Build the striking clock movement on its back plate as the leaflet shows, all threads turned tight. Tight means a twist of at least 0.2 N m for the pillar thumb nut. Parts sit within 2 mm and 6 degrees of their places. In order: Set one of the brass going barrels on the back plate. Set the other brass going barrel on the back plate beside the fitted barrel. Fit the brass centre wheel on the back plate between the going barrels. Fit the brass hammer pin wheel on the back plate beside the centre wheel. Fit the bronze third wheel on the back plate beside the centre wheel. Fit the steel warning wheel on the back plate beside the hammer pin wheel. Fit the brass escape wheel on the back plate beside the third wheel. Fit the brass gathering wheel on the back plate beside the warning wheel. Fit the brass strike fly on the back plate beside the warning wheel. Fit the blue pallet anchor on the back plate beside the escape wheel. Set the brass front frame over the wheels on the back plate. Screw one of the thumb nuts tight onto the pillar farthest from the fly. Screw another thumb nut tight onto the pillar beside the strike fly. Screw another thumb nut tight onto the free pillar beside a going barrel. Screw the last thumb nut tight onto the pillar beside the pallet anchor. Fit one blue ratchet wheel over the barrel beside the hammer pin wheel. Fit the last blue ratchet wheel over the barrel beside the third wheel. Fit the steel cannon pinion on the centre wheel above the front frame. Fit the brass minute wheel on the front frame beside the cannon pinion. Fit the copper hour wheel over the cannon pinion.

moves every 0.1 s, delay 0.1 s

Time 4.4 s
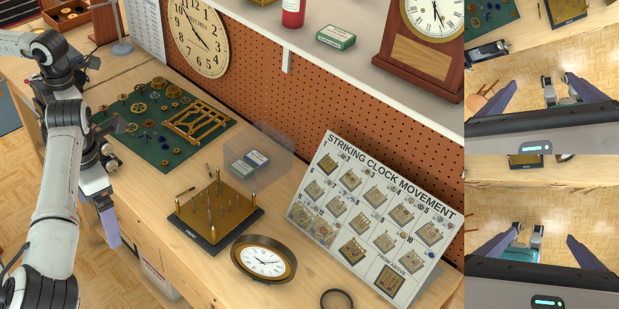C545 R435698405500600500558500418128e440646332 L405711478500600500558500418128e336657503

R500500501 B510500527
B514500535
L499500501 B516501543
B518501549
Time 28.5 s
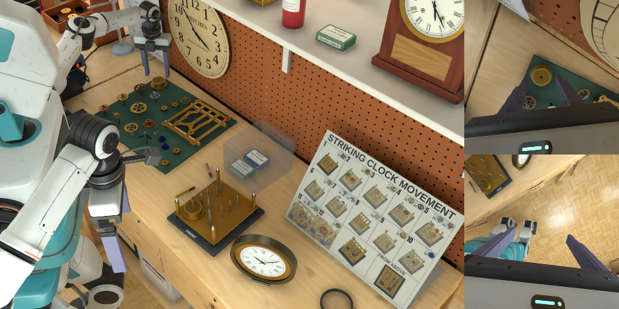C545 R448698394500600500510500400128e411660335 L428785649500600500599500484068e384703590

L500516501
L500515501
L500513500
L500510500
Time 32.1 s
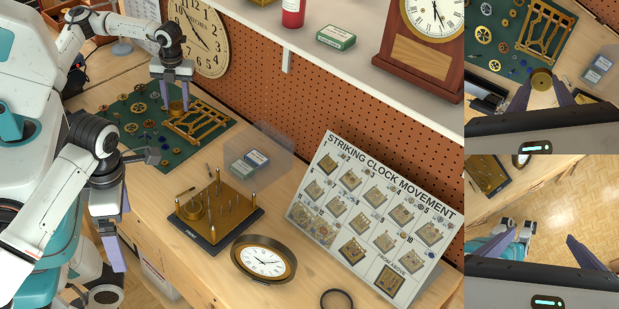C545 R448698394500600500510500400128e411660335 L458753557500600501599500484051e390692589

L518500437e545481478
L519501437e547484473
L519501437e546486469
L518500437499500500500e545488465
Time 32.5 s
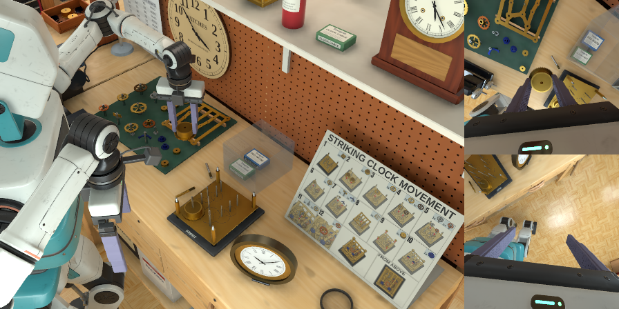C545 R448698394500600500510500400128e411660335 L466753531500600501599500484051e409684579

L518500437e543490461
L519501437e541492457
L519501437e538494453
L518500437e534496450
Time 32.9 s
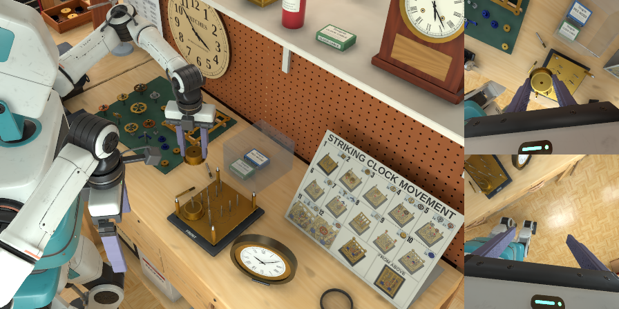C545 R448698394500600500510500400128e411660335 L474753504500600501599500484051e428679563

L518501438e530499448
L516507444
L514515453
L508526472
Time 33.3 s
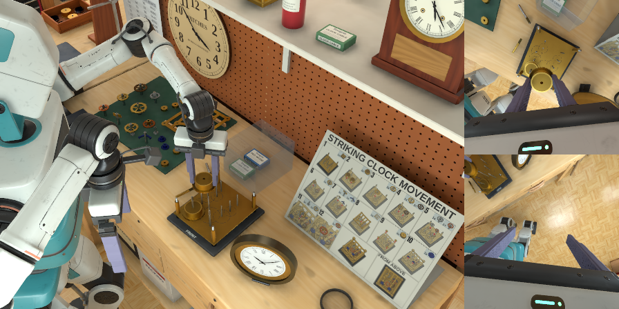C545 R448698394500600500510500400128e411660335 L482754479500600501599500484051e441678541

L503533489
L500530498
L499521500
L499510500
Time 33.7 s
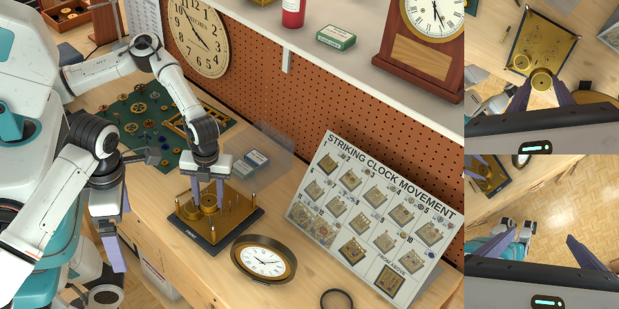C545 R448698394500600500510500400128e411660335 L484766472500600500599500484051e445685535

hold
L500499500
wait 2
L500500499
L500501500
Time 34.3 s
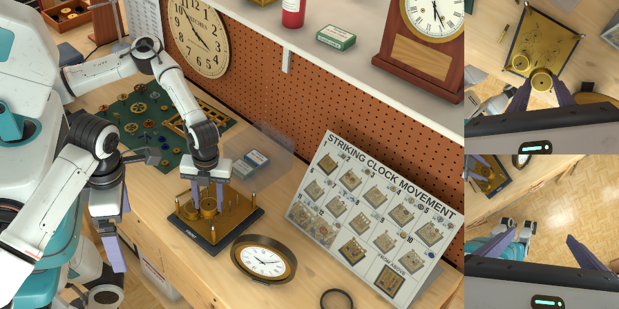C545 R448698394500600500510500400128e411660335 L484769472500600500599500484051e446686535

L500503500500498500500
L500504500500496500500
L500505500500496500500
L500505500500496500500
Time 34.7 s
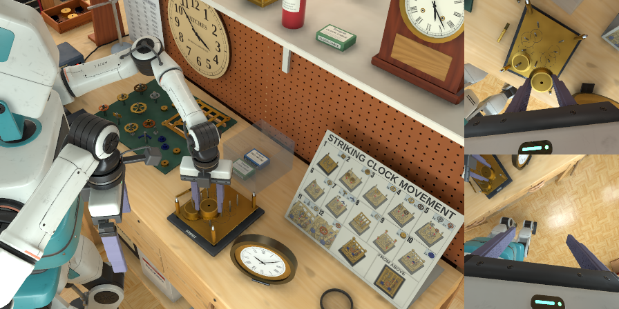C545 R448698394500600500510500400128e411660335 L484770472500600500599500487051e446687534

L501505500500496500500
L501505501500495500500
L501504500500496500500
L500503499500503500500
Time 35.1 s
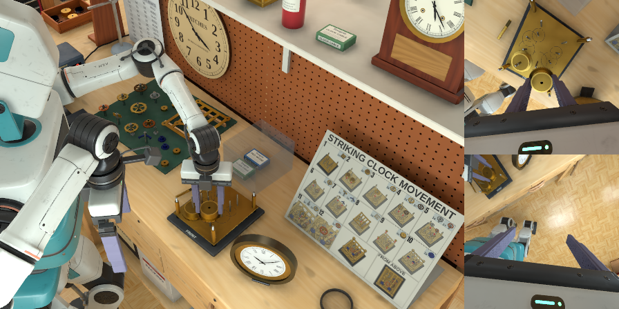C545 R448698394500600500510500400128e411660335 L484773472500600500600500493051e446688534

L498501498500511499500
L498500499500515499500
L499499501500515500500
L500499500499505501500
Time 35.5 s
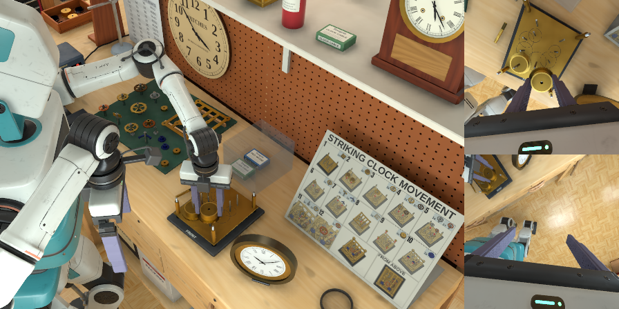C545 R448698394500600500510500400128e411660335 L484774472501600500598499481051e446689534

L501499498500493501500e500497497
L501500499500491500500
L500500500
L500501500
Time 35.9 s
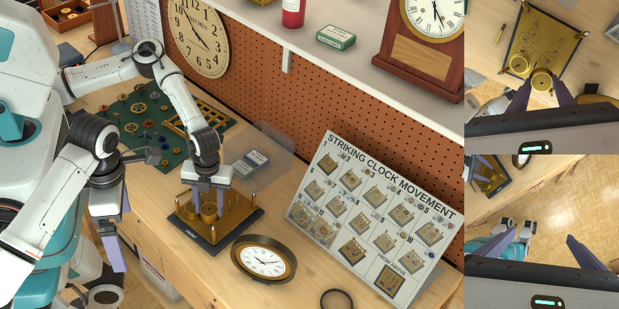C545 R448698394500600500510500400128e411660335 L484774472499600500599501483051e446689534

L500502500
hold
L500500500
hold
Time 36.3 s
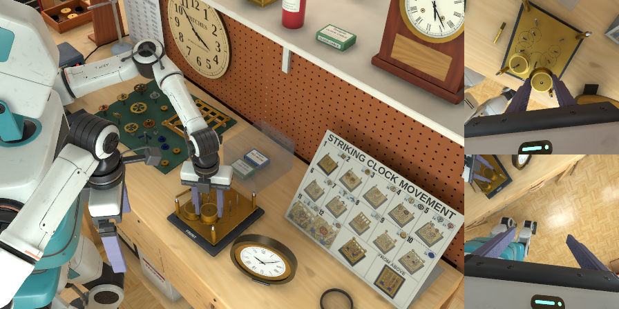C545 R448698394500600500510500400128e411660335 L484775472500600500599500483051e446689534

hold
L500508500
L500516500
L500521500
L500521500
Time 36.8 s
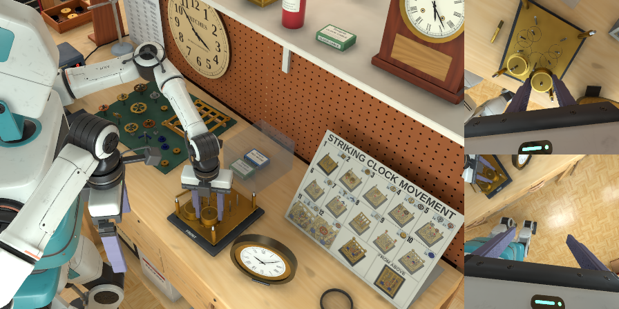C545 R448698394500600500510500400128e411660335 L484780472500600500599500483051e447691534

L499517499
L499512500
L500506500
hold
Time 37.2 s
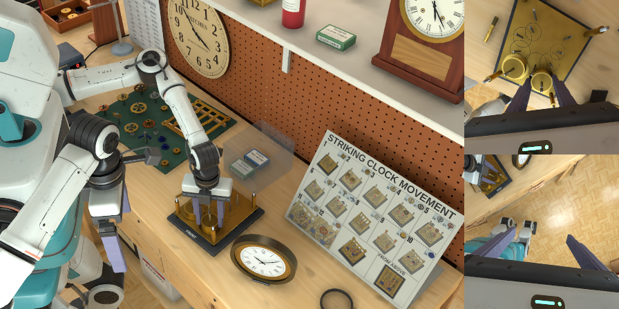C545 R448698394500600500510500400128e411660335 L484787472500600500599500483051e448695533

L500499500
hold
L500500500500500500510
L500500500500500500507
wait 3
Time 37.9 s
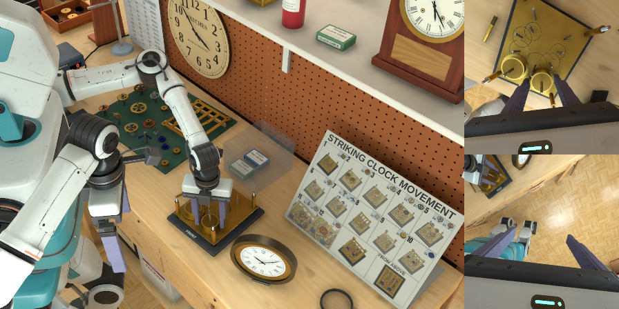C545 R448698394500600500510500400128e411660335 L484787472500600500599500483059e448696533

hold
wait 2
Le500505502
Le500516505
Le500523506
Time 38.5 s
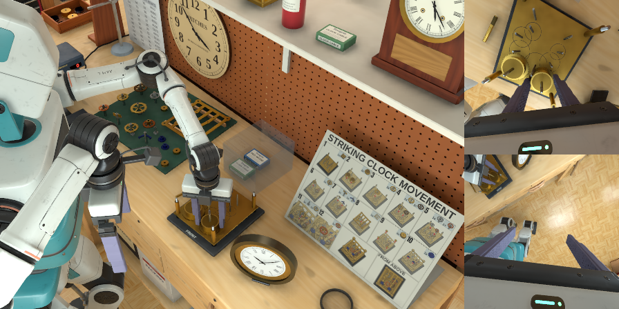C545 R448698394500600500510500400128e411660335 L484787472500600500599500483058e448696533

Re500500500 L500500500e499527506
Le498529505
Le497529504
Le497524502
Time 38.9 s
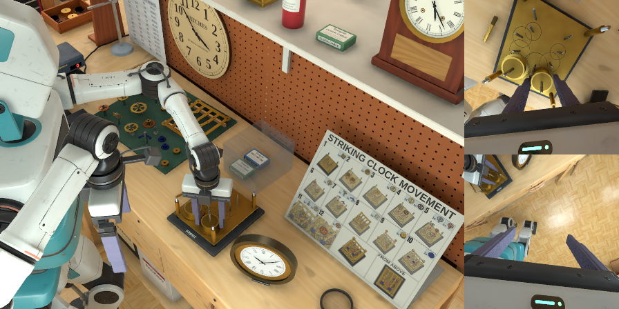C545 R448698394500600500510500400128e411660335 L484787472500600500599500483058e447708536

hold
hold
hold
L500489499
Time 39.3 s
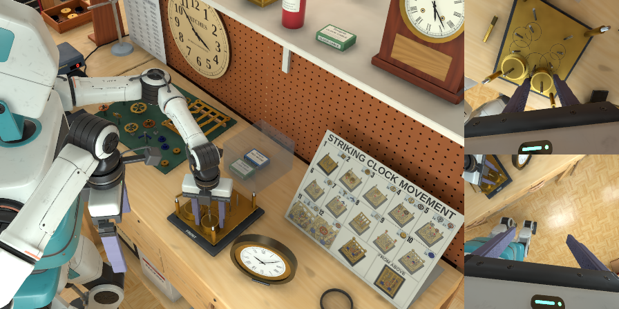C545 R448698394500600500510500400128e411660335 L484787472500600500599500483058e446714537

L500476500500500500467
L500464500
L500455500
L500446500
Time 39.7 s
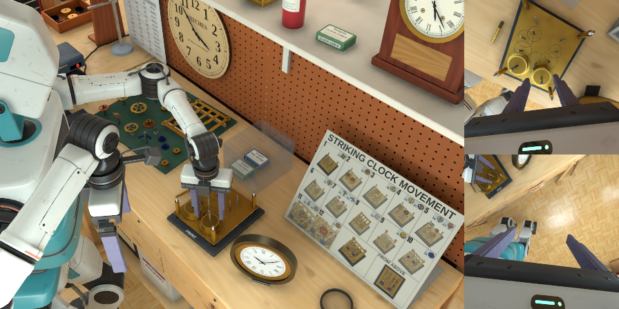C545 R448698394500600500510500400128e411660335 L484776472500600500599500483050e447709537

L498444504
L489457521
L479474541
L473489553
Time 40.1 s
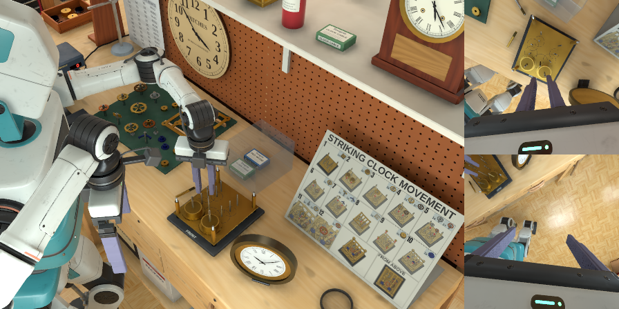C545 R448698393500600500510500400128e411660335 L481755478500600500599499483025e445699541

L472497556
L471501556
L471501556
L470502556
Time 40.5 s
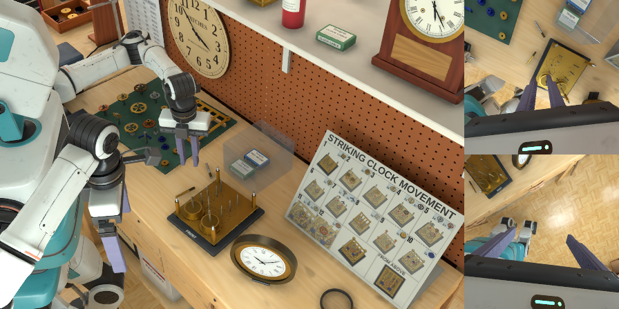C545 R448698394500600500510500400128e411660335 L469753502501600499599499483025e433699563

L470501556
L471501556
L471502557
L471502557
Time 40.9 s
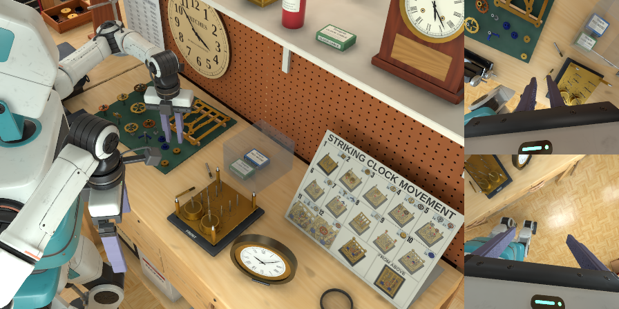C545 R448698394500600500510500400128e411660335 L456753526501600499599499483025e411701581

L471501556
L471501555
L471502555
L471503556
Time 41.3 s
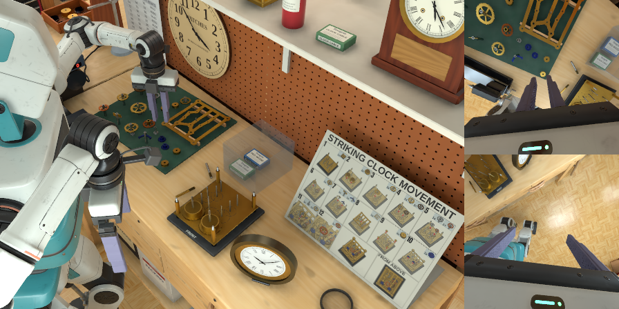C545 R448698394500600500510500400128e411660335 L443754550501600499599499483025e385702590

L472505556
L472507555
L472509554e457501494
L472513554e463503493
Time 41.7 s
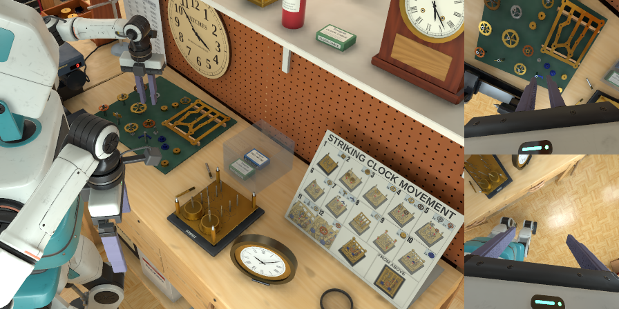C545 R448698394500600500510500400128e411660335 L431756574500600499599500483025e361702590

L473517553
L475524550
L476531545
L482535535
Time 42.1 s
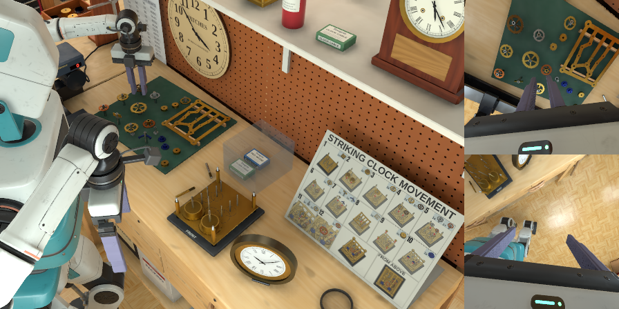C545 R448698394500600500510500400128e411660335 L419765596500600499599500483025e346702586

L488535523
L494530512
L498523505e501503501
L500513501
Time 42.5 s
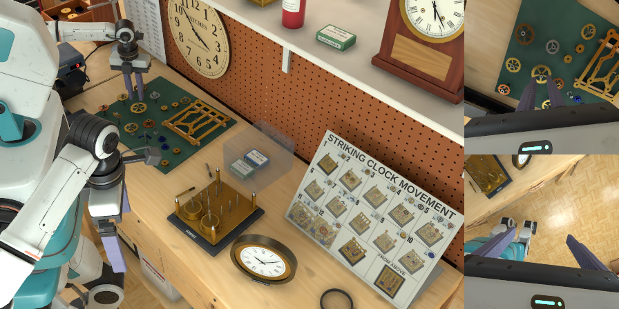C545 R448698394500600500510500400128e411660335 L415779605500600500599500483025e343701585

hold
hold
hold
L500506500
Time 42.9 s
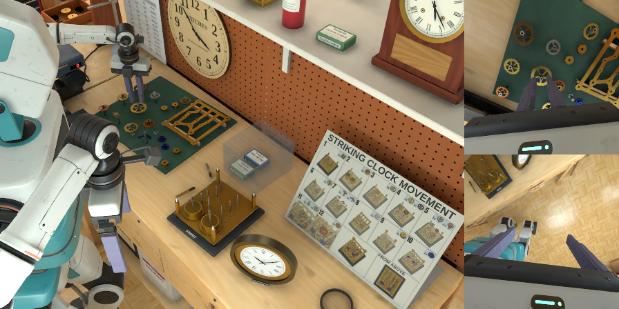C545 R448698394500600500510500400128e411660335 L415781605500600500599500483025e343702585

L500512501
L500514501
L500511500
L500506500
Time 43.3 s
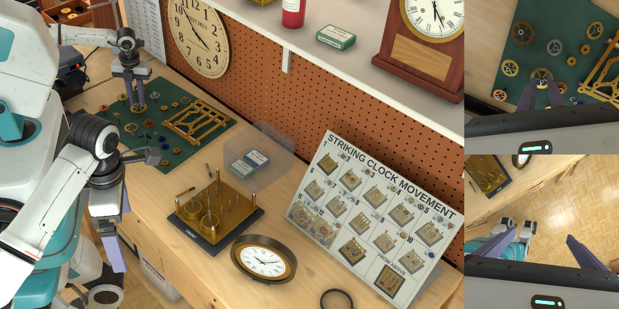C545 R448698394500600500510500400128e411660335 L415786606500600500599500483025e344702586

hold
hold
L501499500500500500475
hold
L500500499
